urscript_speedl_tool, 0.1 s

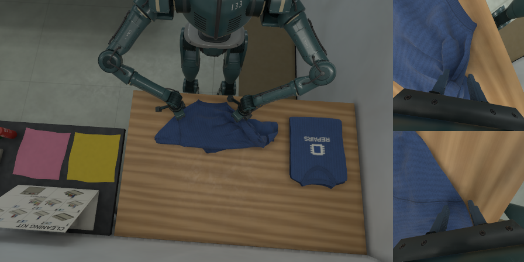R -111 1200 363, -1 100 -1, -45 1 90, 44. L 214 1183 340, -1 100 0, 78 0 63, 42. Base. Camera 2018, -1 98 22, 100 1 0

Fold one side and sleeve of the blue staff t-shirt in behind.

speedl(in_tool([-0.005, 0.003, 0.077, 0.00, 0.00, 0.00]), a=5) # right
rq_move(153) # right
speedl(in_tool([-0.001, 0.004, 0.080, 0.00, 0.00, 0.00]), a=5) # left
rq_move(157) # left
set_base([0.000, 0.000, 0.00])
